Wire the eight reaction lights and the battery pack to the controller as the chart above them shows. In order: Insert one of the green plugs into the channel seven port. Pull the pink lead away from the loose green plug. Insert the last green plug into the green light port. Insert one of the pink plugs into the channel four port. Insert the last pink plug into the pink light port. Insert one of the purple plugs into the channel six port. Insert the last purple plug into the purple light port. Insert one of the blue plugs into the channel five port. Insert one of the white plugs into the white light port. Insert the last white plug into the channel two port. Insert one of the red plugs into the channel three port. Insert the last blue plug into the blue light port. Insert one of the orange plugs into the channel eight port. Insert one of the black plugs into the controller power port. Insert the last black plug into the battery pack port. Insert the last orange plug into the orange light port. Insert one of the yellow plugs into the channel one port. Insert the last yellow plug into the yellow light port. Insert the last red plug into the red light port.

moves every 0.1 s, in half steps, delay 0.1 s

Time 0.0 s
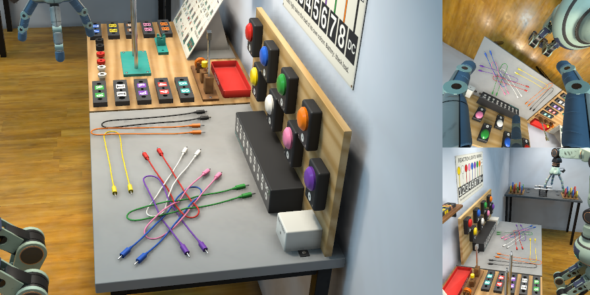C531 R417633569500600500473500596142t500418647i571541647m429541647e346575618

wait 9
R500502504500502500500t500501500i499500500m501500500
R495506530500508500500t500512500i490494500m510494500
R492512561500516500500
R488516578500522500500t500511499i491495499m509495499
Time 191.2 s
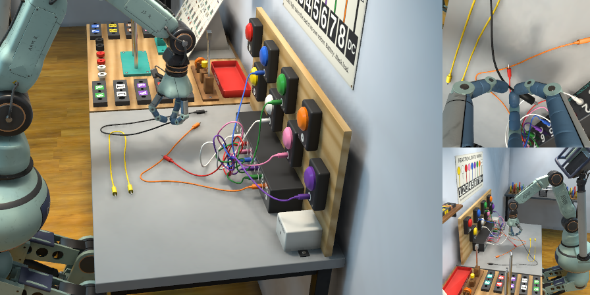C531 R472721640495600499597505525009t500477633i507501635m492501635e408607616

R515508380499504492500
R522512382501504491500
R524514381501502491500
R523514384500502489500
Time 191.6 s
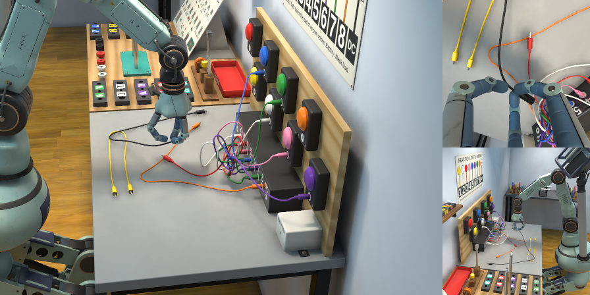C531 R475723614501600501597498523009t500477633i507501635m492501635e407606611

R527518382500502489500
R535522385500504489500
R552536402500504489500
R568550426498502490500
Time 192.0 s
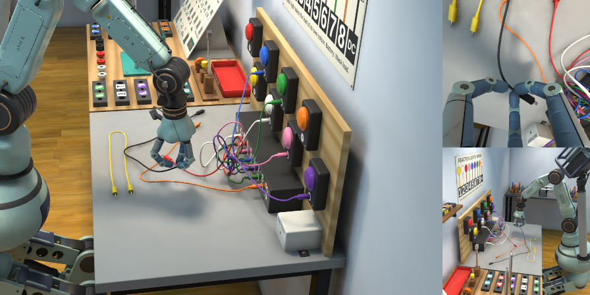C531 R482727590509600503597491521009t500477633i507501635m492501635e415610605

R587558459
R599558489
R593548507499500498500
R573532510
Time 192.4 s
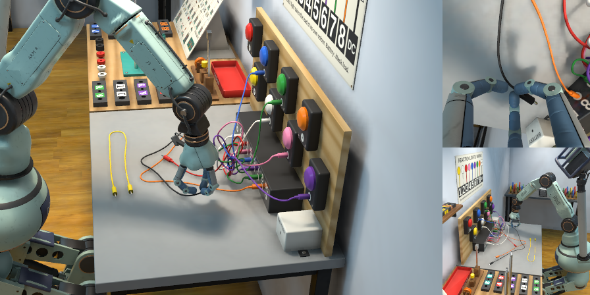C531 R501739583511599502597488520009t500477633i507501635m492501635e432621600

R553520509
R535510508
R517504504
hold
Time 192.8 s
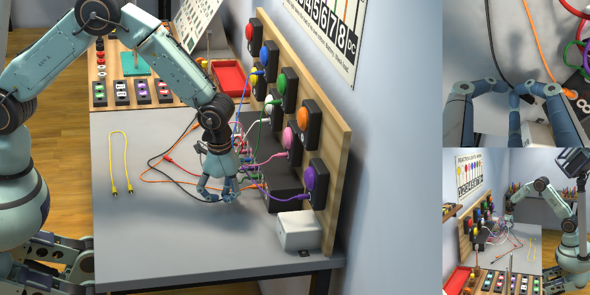C531 R511742585512599502597488520009t500477633i507501635m492501635e437626600

hold
R521504505
R542506509
R549506511
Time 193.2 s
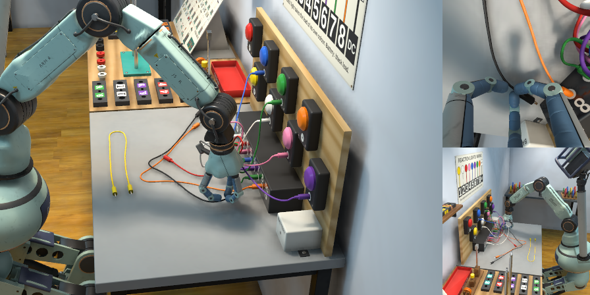C531 R514743586512599502597487520009t500477633i507501635m492501635e440629600

R549506511
R539504506
R525504503
R515506500
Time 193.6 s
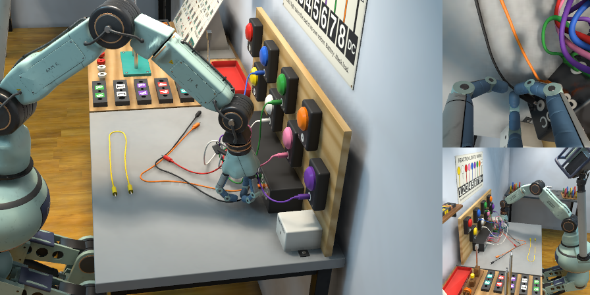C531 R523744587512599502597488520009t500477633i507501635m492501635e444635600

R514508497
R513508495
R513508495
R507502497
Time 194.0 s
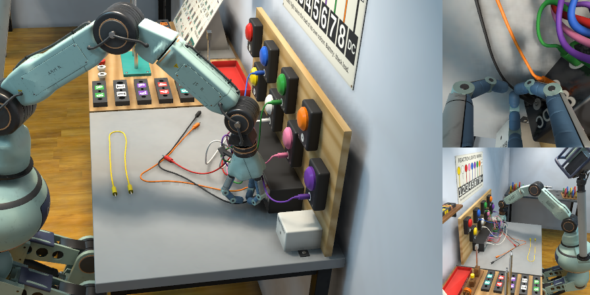C531 R526746587512599502597488520009t500477633i507500635m492500635e446637599

R504492500
R503486503
R503486503501500497500
R503486503503500492500
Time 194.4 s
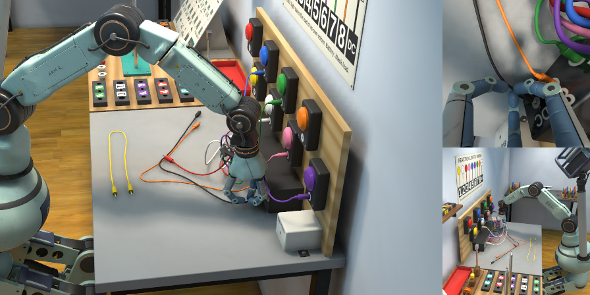C531 R526744587512599502597487520010t500477633i508499635m492499635e446637599

R504486500504500483500
R509490501505500474500
R517494504506500466500
R522496506508500460500
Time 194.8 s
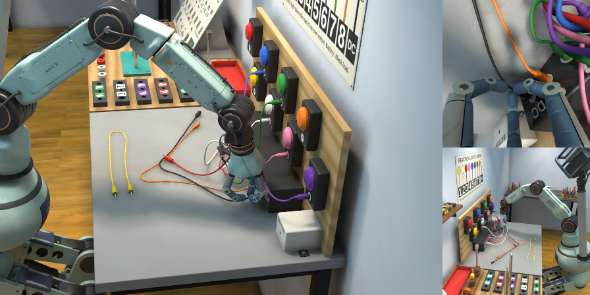C531 R527743587526596506594473520011t500476633i508497635m492497635e442631599

R526494505508500460500
R530492501504502473500m511506496
R532494500m512507496
R527496502
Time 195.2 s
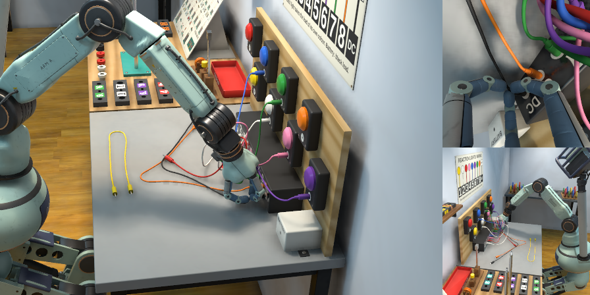C531 R531742588545589510587454517017t500474634i508493633m491491632e440629599

Rm512509497
hold
hold
R506498500
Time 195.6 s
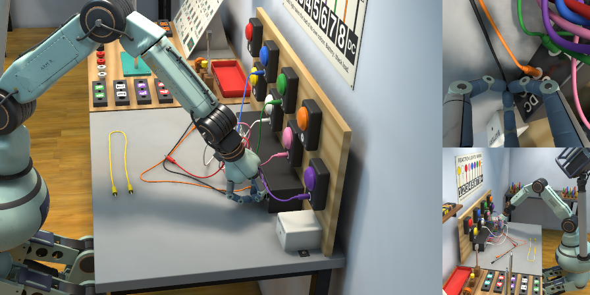C531 R531742588545589510587453517019t500474634i508491632m491489632e440630599

R492498497
R485500495
R485500495
hold
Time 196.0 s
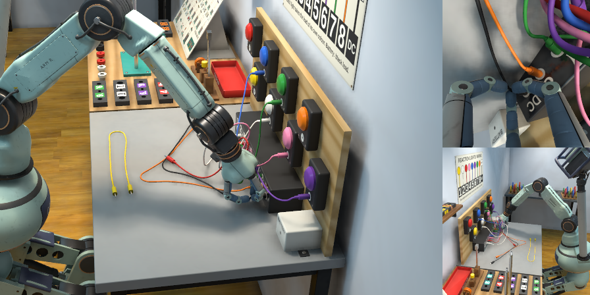C531 R529742587546588510586453517011t500477633i508499636m492497635e438628599

R496498500i488499492m512501493
hold
hold
Rt500506500i502505495m498506496
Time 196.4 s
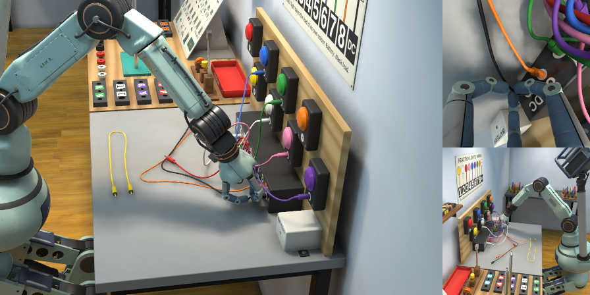C531 R528742587546588510586453517010t500478632i508500636m492499636e438628598

Rt500500501i515513494m485513495
R497494499i516514494m483515495
R500492500t500497500i513511498m487512497
R496486500t500498500i503503502m497504501
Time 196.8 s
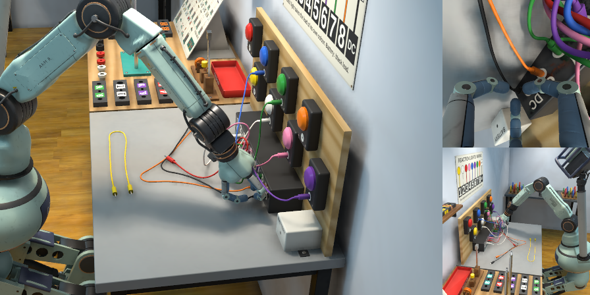C531 R528741587547588510586452517032t500478633i522513630m477513630e437627599

R486476497i499499503m502499502
R467472493i497497502m504497502
R449474490
R430478485
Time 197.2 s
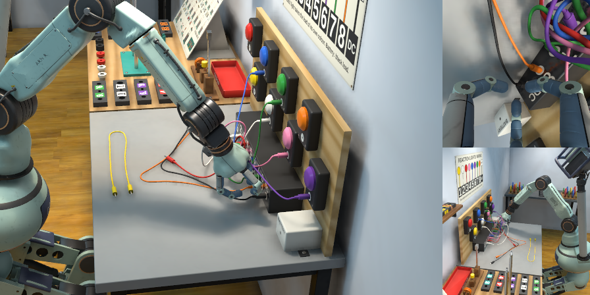C531 R521736586547588510586452517031t500477633i520512633m480512632e432621599

R414480484
R408478491499496503500
R409476503500492504500
R404474525498482507500
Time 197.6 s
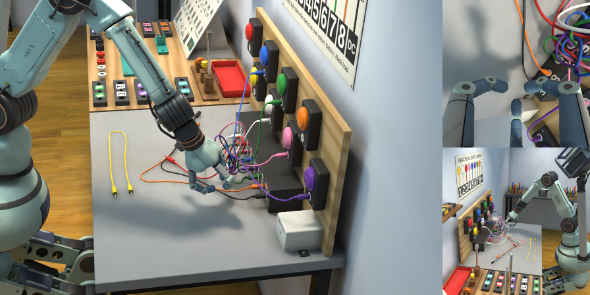C531 R502731584546588511586453520029t500477633i520511633m481511632e419612601

R402472545497474510500
R418476571496470512500
R436480594496468512500
R452484609496468512500
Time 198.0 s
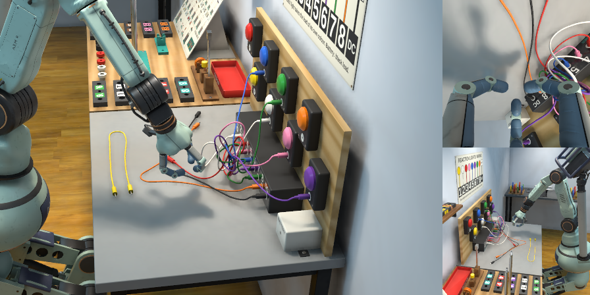C531 R484726598537591517583459538029t500477633i520511633m481511632e404605607

R464488615494470513500
R469488618494470511500
R472488621495468510500
R476490619495468510500
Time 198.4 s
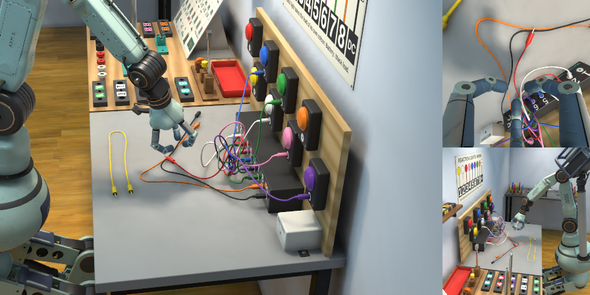C531 R476723623526595519575468558029t500477633i520511633m481511632e398603611

R482492619495470509500
R492496621495470509500
R499500625495468509500
R510506625492468507500
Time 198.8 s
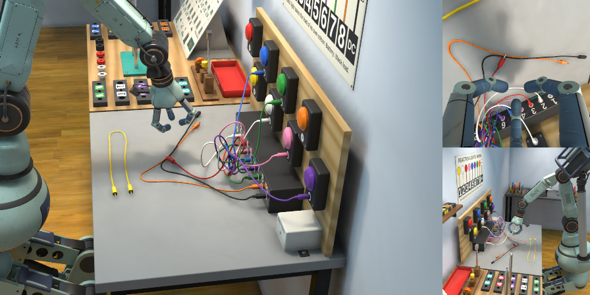C531 R473722649516597519561475575029t500477633i520511633m481511632e402604614

R518510624491468506500
R526514621493470505500
R530516621493470505500
R531516619493470505500
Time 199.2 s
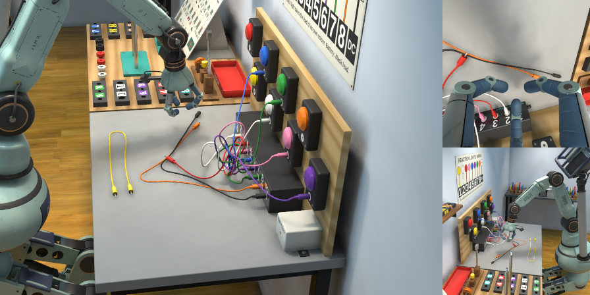C531 R478725675508599514543484589029t500477633i520511633m481511632e415612626

R528516616493472505500
R526516604496482501500
R522516588
R517516566
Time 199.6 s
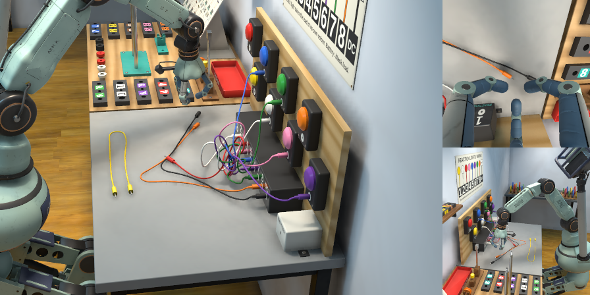C531 R483728697504599511531488594029t500477633i520511633m481511632e425623640

R512516541
R505510519
R501504508
hold
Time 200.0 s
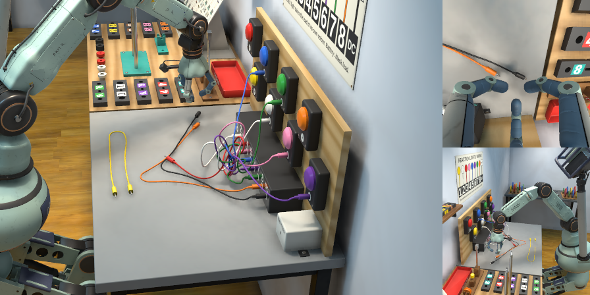C531 R485730703504599512531488594029t500477633i520511633m481511632e427627643

hold
R501522497500502500500
R503544497
R503558497500504500500
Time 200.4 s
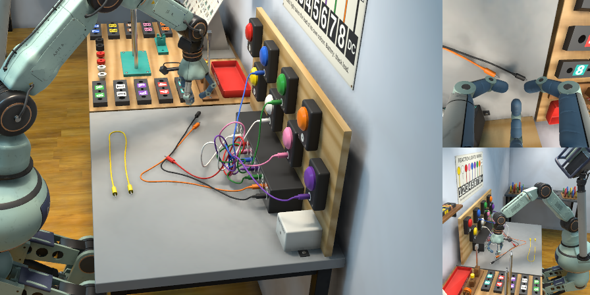C531 R485735703504599512532488594029t500477633i520511633m481511632e428628644

R501562497500504500500
R502556499
R502548499
R500534500
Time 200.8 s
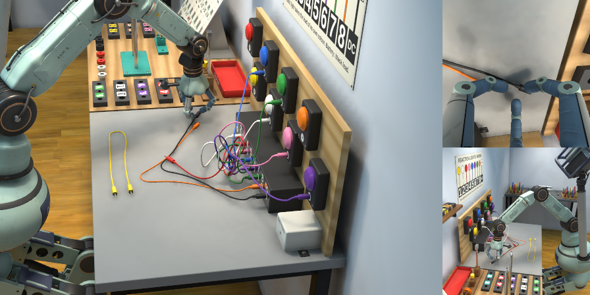C531 R485747703504599511533488593029t500477633i520511633m481511632e432634647

R499524498
R500510500
hold
hold
Ri492496502m508496502
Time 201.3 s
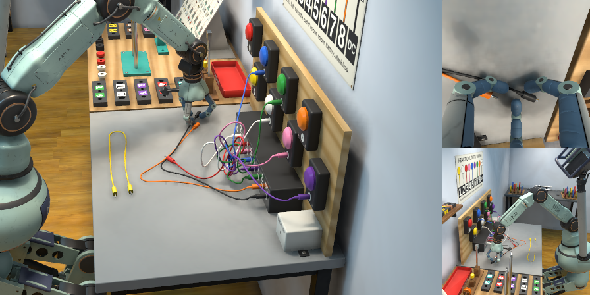C531 R485750702504599511533488593029t500478632i520511633m481511632e433635648

hold
Ri492496502m508496502
Ri491494499m509494499
Ri490494497m510494497
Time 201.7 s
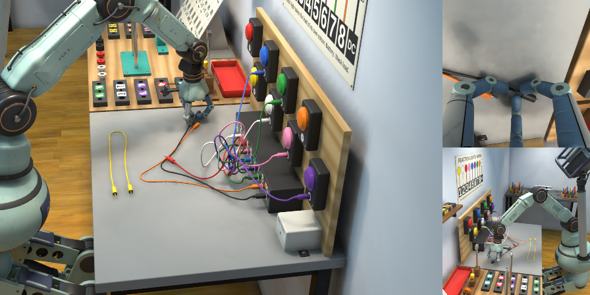C531 R485750702504599511533488593016t500478632i511507635m489507635e433635648

Ri489494496m510494496
Ri489494494m511494494
Ri488495493m512495493
R500506500
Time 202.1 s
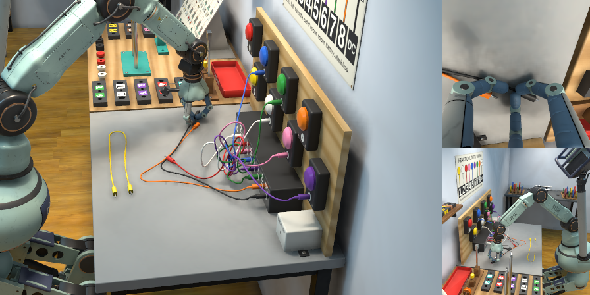C531 R485749703505599511533488593010t500477632i508502635m492503635e432635648

Ri488497493
hold
hold
R500498500
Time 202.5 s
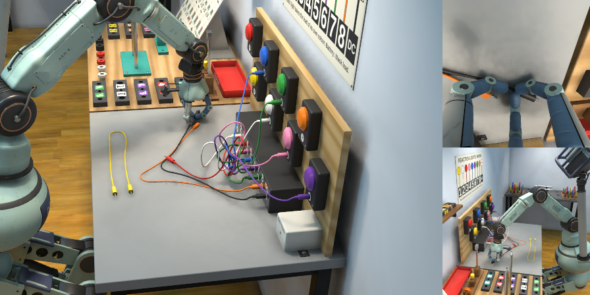C531 R485749703505599511533488593010t500477632i508502636m492503635e432635648

R499490498
R492472490
R484452476
R476440449
